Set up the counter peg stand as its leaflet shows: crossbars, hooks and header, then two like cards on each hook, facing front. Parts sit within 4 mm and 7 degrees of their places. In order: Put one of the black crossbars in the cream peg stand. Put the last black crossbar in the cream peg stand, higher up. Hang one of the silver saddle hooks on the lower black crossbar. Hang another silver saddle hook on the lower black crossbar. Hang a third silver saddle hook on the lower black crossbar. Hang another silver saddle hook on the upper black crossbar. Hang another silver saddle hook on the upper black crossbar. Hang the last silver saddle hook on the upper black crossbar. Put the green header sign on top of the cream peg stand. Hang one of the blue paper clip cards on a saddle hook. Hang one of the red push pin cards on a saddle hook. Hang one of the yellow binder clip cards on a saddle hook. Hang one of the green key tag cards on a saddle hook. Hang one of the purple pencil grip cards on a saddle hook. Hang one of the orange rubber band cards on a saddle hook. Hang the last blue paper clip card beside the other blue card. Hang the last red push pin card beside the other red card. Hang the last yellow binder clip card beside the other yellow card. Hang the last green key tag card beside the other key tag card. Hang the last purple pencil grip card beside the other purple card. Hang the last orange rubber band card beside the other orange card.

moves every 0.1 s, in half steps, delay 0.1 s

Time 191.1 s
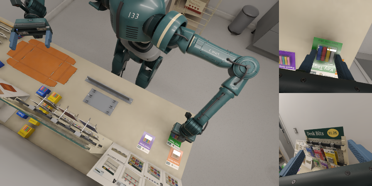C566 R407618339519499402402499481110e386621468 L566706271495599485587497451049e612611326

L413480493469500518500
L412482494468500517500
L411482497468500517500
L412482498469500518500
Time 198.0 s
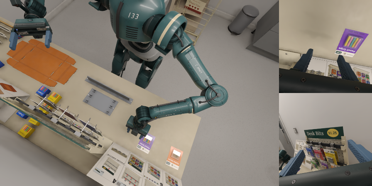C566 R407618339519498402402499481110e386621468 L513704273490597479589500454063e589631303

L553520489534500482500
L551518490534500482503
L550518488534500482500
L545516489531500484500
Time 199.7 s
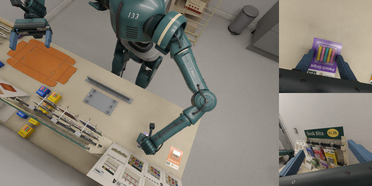C566 R407618339519498402402499481110e386621468 L532720269511597521589499455058e580636300

hold
L500498500501500502496
hold
L500500500500500500496
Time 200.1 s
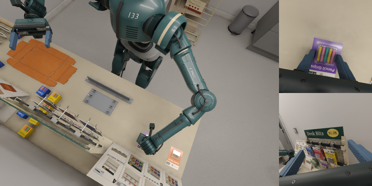C566 R407618339519498402402499481110e386621468 L532720269511597521589500455054e580637300

hold
L500500500500500500496
hold
hold
L500500500500500500496
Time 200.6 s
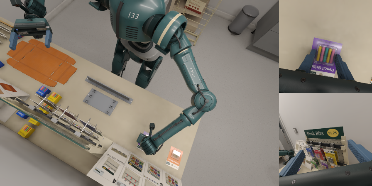C566 R407618339519498402402499481110e386621468 L532720269511597521589500455049e580637300

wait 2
L494482499492500503500
L490464499484500508500
L479452502474500512500
L467452505471500514500
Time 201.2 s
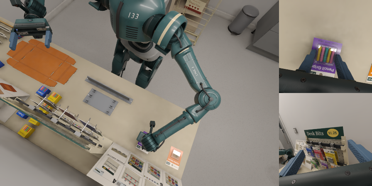C566 R407618339519498402402499481110e386621468 L530715269507599513589500455049e583634301

L452460508469500516500
L445472511468500517500
L441478513468500517500
L441480513469500518500
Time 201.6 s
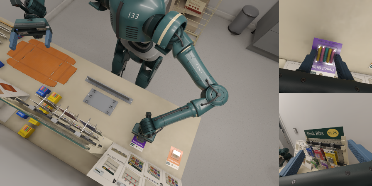C566 R407618339519498402402499481110e386621468 L520707271495599489589499455049e589631303

L440482514469500516500
L440482514469502516500
L440482514468502517500
L442484514468500517500e479514490
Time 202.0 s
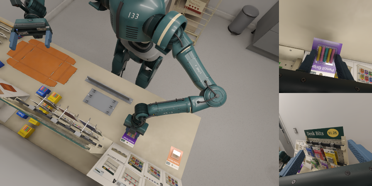C566 R407618339519498402402499481110e386621468 L505702274481591463589500455049e587633303

L441486516468500517500
L441484513468500517500
L442486514469500516500
L441488516467500515500
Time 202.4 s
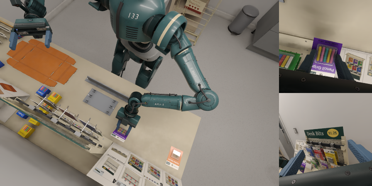C566 R407618339519498402402499481110e386621468 L492699278471577443589500455049e581639300

L441488516467500515500
L442488517468502517500
L442490517468502517500e448542498
L442490517468500517500e442542500
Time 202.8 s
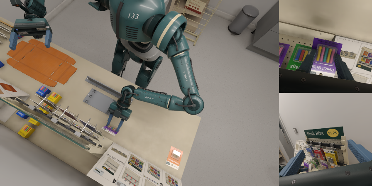C566 R407618339519499402402499481110e386621468 L481697281463559428589500454049e573646300

L442488517467500515500
L443490519467500515500
L443490519468500517500
L446488519469502516500
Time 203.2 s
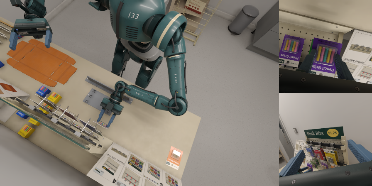C566 R407618339519499402402499481110e386621468 L468694285458535417589500455049e560656301

L455490518473502513500e450526512
L466492513481500511500
L481496508489500505500
hold
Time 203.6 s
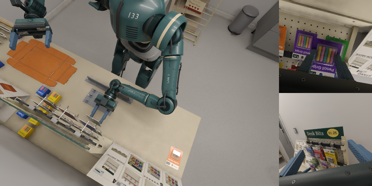C566 R407618339519498402402499481110e386621468 L459692288455516412589500455049e548663304

hold
hold
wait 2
L501498497
hold
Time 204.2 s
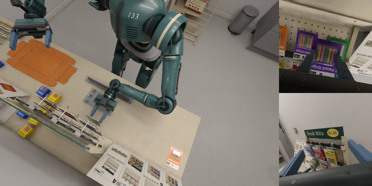C566 R407618339519498402402499481110e386621468 L459693288455516412589500454049e548663304

hold
hold
L472502512
L445504522498498501500
L434504527e430520521
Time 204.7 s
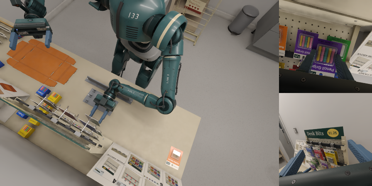C566 R407618339519498402402499481110e386621468 L457693289455515412589500454049e546664305

L437502525e436512519
L454500514e456506513
L471500500
L483502489
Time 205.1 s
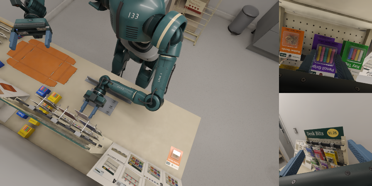C566 R407618339519498402402499481110e386621468 L443693293456515411590500455049e532667309

L489504483
L491506479
L490508478
L491506479
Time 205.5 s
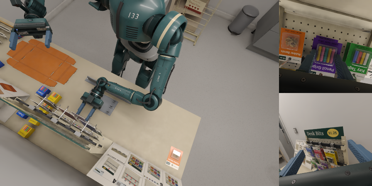C566 R407618339519498402402499481110e386621468 L441694290456515412589500455049e531667309

L491502482
L495498489
hold
L500500500
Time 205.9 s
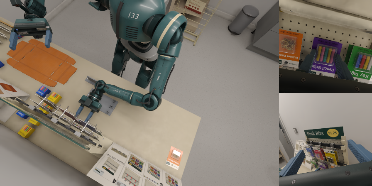C566 R407618339519498402402499481110e386621468 L439695286456515412589500455049e531667309

hold
L500500500498500501511
hold
hold
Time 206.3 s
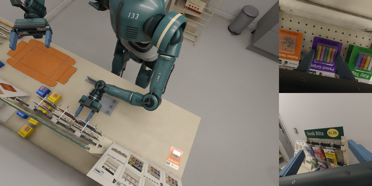C566 R407618339519498402402499481110e386621468 L439695286456514411589500455060e531667309

hold
L501500504
L510500522
L525502541502500499500e510506501
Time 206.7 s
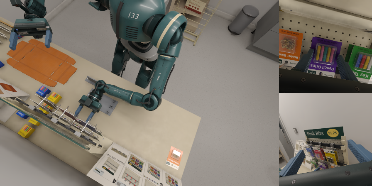C566 R407618339519498402402499481110e386621468 L439694287456514411589500455060e531667309

L552502545509500496500e530502494
L574502535517498493500e555498489
L589506503524498489500e578484479
L593508474530498487500e594468471
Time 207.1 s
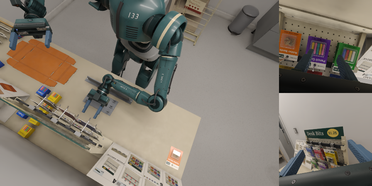C566 R407618339519498402402499481110e386621468 L455695295457527414590501455060e543666306

L595508458532498486500e601454471
L594506457532498486500e603446477
L595506458533498485500e600440484
L596506460533498485500e598434492
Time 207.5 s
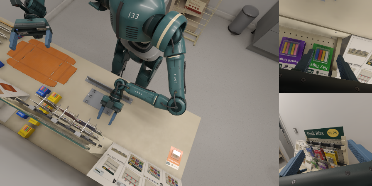C566 R407618339519498402402499481110e386621468 L475697286462551423590502457060e565655301

L596506460533498485500e597428501
L596506460533498485500e590426509
L594508461533498485500e583428517
L595508463533498485500e573432523
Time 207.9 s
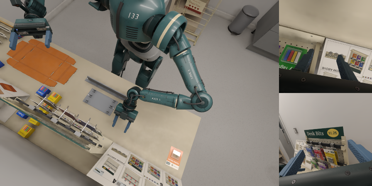C566 R407618339519498402402499481110e386621468 L496698277470573438591502458060e585639303

L597510462533498485500
L595512463533498485503
L597514464533498485500
L598514466533498485500
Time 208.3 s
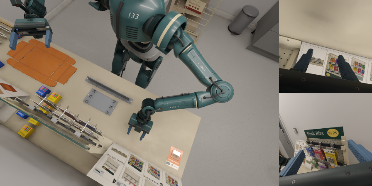C566 R407618339519498402402499481110e386621468 L514700270478587456591502459063e595629307

L597516464533498485500
L597518464533500485500
L598520466533500485500
L596520467533498485503
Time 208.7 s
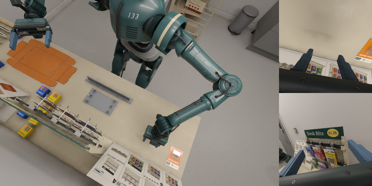C566 R407618339519498402402499481110e386621468 L536704262489597478592502460063e601624312

L597520469533498485500
L596518467533500485500
L596518467533500485500
L593516469531498484500
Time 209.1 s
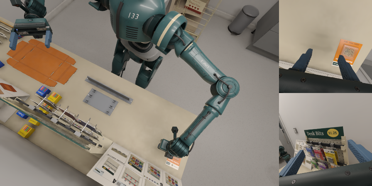C566 R407618339519499402402499481110e386621468 L557708254500600504592502461066e599626310

L577512475527498487500
L557510481519500489500
L531506489510500493500
Le491496494
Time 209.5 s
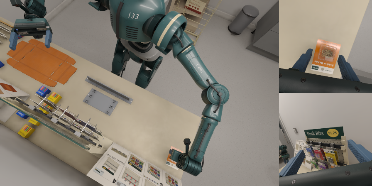C566 R407618339519499402402499481110e386621468 L572711249508597522593501462066e590632304

hold
hold
hold
L498524494499504498500
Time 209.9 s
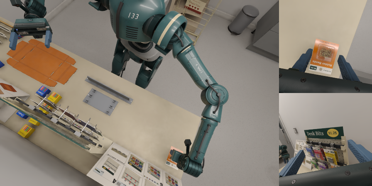C566 R407618339519498402402499481110e386621468 L572711249508597522593501462066e589631304

L496544491498506497496
L498544494
L501532497
L500516500500500500496
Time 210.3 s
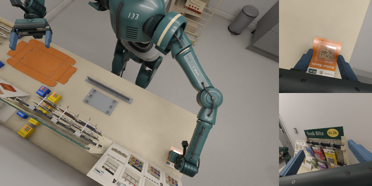C566 R407618339519499402402499481110e386621468 L572719247510597521592499460062e586634302

hold
L500500500
L500500500500500500496
hold
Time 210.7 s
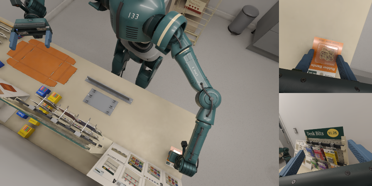C566 R407618339519498402402499481110e386621468 L571720248510597521592499460054e585636302

L500500500500500500496
hold
L500500500500500500496
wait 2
L500500500500500500496
